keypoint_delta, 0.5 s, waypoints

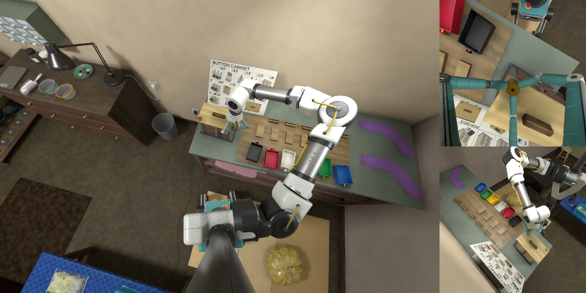R 72 870 432, 0 100 0, -95 0 30, 22, tips 0 -17 167, 16 8 167, -14 9 167. Base. Camera 1031, 0 94 35, 100 0 0

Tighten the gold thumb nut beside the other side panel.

R500500500505500505494500496t500499500i501501500m499501500 B500500500
